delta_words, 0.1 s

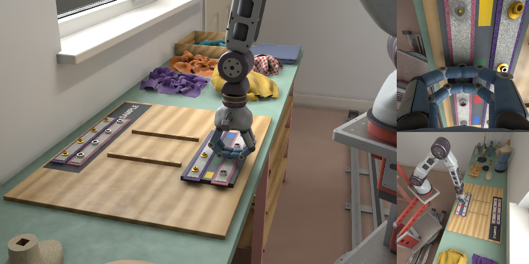R 89 555 1080, -1 100 -1, -96 -1 28, 0, tips 18 -8 122, 18 5 122, -18 5 128, -18 -6 128. Base. Camera 581, 0 41 91, 100 0 0

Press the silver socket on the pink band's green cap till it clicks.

R right 1 down 2 away 1 tipaway 1 tipright 1t500520492i500471482m500470471r500531471 B500500500
